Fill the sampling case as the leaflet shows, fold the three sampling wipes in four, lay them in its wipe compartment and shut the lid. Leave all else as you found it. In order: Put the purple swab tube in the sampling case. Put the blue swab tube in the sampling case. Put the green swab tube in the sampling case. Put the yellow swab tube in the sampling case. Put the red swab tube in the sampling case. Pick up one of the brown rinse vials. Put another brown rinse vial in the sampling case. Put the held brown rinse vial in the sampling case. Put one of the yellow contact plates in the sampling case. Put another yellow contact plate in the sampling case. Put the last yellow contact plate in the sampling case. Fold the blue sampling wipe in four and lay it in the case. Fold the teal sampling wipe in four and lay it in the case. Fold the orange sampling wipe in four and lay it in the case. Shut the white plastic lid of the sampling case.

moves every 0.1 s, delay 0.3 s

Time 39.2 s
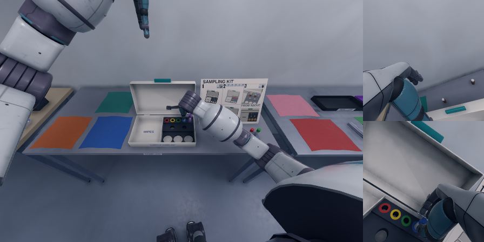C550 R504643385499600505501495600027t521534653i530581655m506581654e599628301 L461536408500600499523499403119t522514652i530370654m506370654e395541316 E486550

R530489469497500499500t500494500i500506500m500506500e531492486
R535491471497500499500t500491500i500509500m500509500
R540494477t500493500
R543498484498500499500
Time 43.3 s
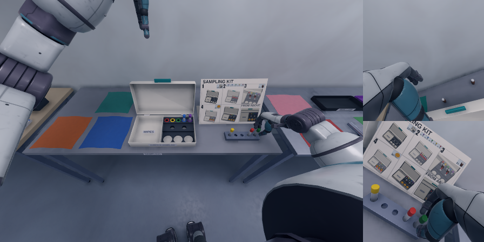C550 R617647355500600500500500600027t522534653i530581655m506581654e654602221 L461536408500600499523499403119t522514652i530370654m506370654e395541316 E486550

Rt500504500i500495500m500495500
Rt500504500i500495500m500495500
Rt500504500i500495500m500495500
Rt500499500i500499500m500495500
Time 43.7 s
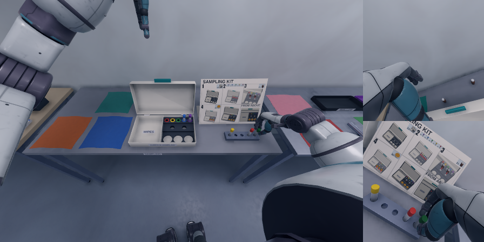C550 R617647355500600500500500600017t522538653i530575655m506575654e654602221 L461536408500600499523499403119t522514652i530370654m506370654e395541316 E486550

Rt500499500m500495500
Rm500495500
Rt500502500i500498500m500498500
Rt500509498i500494498m500500499
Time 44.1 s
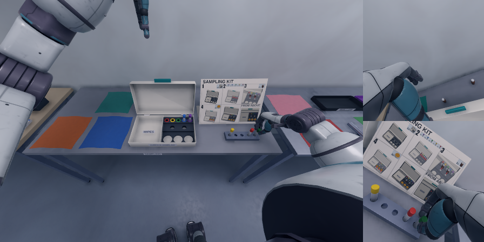C550 R617646355500600500500500600013t521538653i530573655m506569655e654602221 L461536408500600499523499403119t522514652i530370654m506370654e395541316 E486550

Rt501514496i500491497m500499498
Rm500498498
Rm500497498
R500496500i499492497m500496498
